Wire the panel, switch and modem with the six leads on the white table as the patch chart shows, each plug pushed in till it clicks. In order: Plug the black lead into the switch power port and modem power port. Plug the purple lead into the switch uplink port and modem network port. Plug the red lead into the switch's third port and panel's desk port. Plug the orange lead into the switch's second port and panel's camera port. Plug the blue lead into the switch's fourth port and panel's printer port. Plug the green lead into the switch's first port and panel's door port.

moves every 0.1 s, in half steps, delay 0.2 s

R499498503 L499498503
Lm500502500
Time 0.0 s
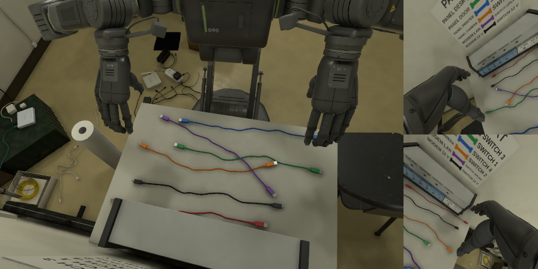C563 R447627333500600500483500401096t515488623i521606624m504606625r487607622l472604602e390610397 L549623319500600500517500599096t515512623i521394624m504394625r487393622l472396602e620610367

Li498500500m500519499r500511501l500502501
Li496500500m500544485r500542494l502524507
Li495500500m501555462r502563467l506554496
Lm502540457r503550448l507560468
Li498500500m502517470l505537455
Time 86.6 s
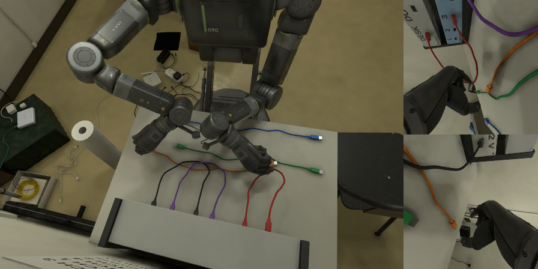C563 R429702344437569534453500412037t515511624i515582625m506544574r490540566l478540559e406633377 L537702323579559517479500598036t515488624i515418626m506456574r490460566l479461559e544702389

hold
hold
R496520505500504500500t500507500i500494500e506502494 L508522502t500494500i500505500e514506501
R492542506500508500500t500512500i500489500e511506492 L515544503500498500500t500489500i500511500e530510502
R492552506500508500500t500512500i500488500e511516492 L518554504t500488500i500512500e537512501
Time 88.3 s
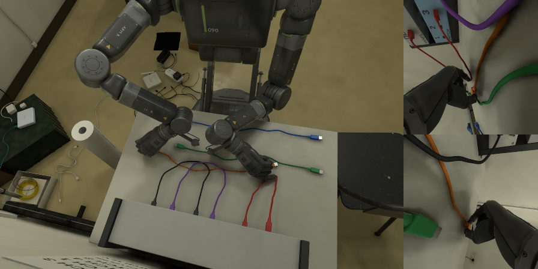C563 R427714346439569538448500415003t515533624i517557625m506544571r490540563l479540557e409637375 L540714323579559517479501598018t515466624i514409625m506456574r490460566l479461559e552704389

Rt502513496m500500497r500500497l500500498 Lt500498499i501509501
Lt501493497i501515501m500500497r500500497l500500498
Rm500500497r500501497l500500498 Lt501489496i502519500l501500497
Li502517500m500500497r500500497
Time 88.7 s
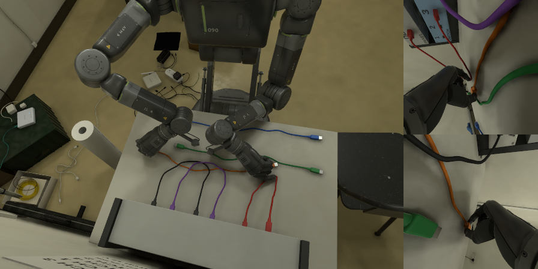C563 R427714346439569538448500415003t515533624i517558625m506544567r490540559l479540554e409637375 L540714323579559517479501598013t516462623i514411625m506456573r490460565l478461559e552704389

Ri501487495m500500497r500501498l500501498 L503502505m500500497r500500497l501499498
Lt499516504i501508500m500500503r500500502l500500502
Rm500501498r500501499 L505502504t499532504i501506500r500500502l500501503
L505500504500498500500t499531503i501504500
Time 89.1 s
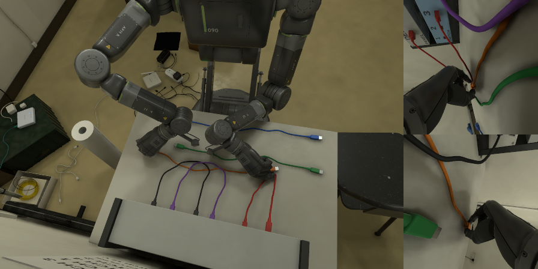C563 R427714345439569538448500415003t515533624i516558625m506544564r490541557l478541552e409637375 L539714322579559516479501598006t516457621i514416625m506457570r490460562l479460556e552704389

Rr500501499l500501499 L504498503r500500502
L504498503500500500500t500508500i502506500l500500501
L499484503501500502500i502507500
L496464505e478496501
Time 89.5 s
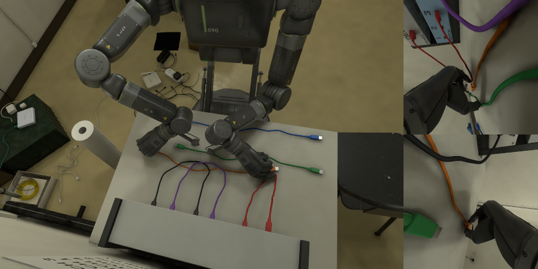C563 R427714346439569538448500415003t515533624i516557625m506545563r490542556l478542551e409637375 L540713322580558515479502598036t515487625i514415625m506456574r490460565l479461559e552704389

L492452502503498501500i501507500e464494501
L492452502e462492500
L491460500i500499500e470492498
L494470501i499496500e477492499
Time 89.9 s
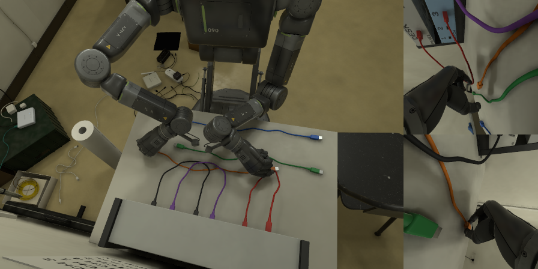C563 R427714346439569538448500415003t515533624i516557625m506545563r490542556l478542551e409638375 L538706322579559517479501598034t515489625i516422625m506456574r490460566l479461560e547703389

L498482501e486496499
L501490502501500502500i499497500
hold
hold
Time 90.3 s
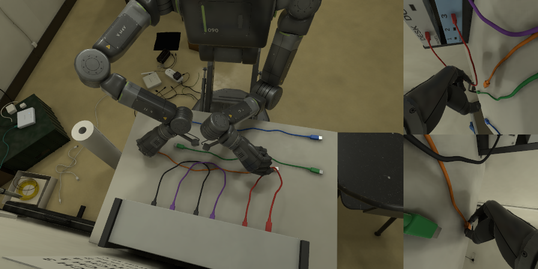C563 R427714346439569538448500415003t515533624i516558625m506545563r490542556l478542551e409638375 L537702322579559517479500598036t515489625i515418625m506456574r490460566l479461560e544702389

hold
hold
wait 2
L508522494500510500500t500498500i500502500e529506498
L516544487500518500500t500493500i500508500e558512498
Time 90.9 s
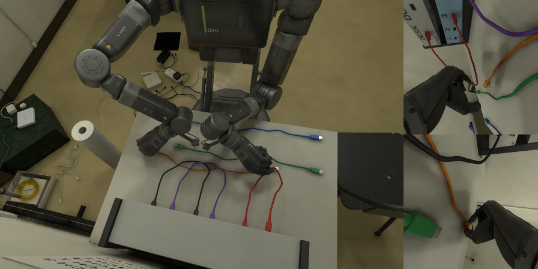C563 R427714346439569538448500415003t515533624i516557625m506545563r490542556l478542551e409638375 L537702322579559517479500598036t515489625i515418625m506456574r490460566l479461560e544702389

L520554487500520500500t500488500i500512500e560516506
L517548489500518500500t500489500i500512500
L509534495t500489500i501512500
L504520498t500489500i501512500
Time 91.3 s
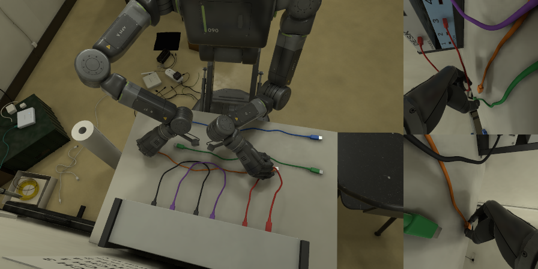C563 R427714346439569538448500415003t515533624i516557625m506545563r490542556l478542551e409638375 L540711319581559507491500600021t515478625i515429625m506456574r490460566l479461560e554705390

Lt500489500i501511500
Lt500497499i500504499
Lt500492497i501509497m500500498r500500498l500500498
Lt501486495i502514495m500500497r500500497l501500497
